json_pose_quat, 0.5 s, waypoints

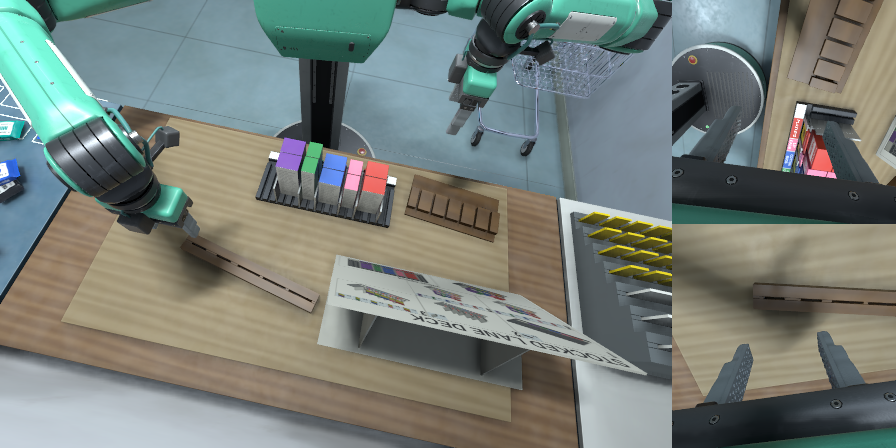R 671 -239 198, -1 1 -100, 17 99 0, 63. L 406 279 246, 0 0 -100, 99 -17 0, 80. Base. Camera 876 19 728, -39 5 -92, -3 100 7
{"right": {"position": [0.671, -0.239, 0.198], "rotation": [0.003, -0.084, -0.996, -0.002], "gripper": 0.063}, "left": {"position": [0.406, 0.279, 0.246], "rotation": [0.001, -0.765, -0.644, -0.001], "gripper": 0.080}, "base": [0.000, 0.000, 0.000]}

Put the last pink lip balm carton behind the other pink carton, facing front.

{"done": true}
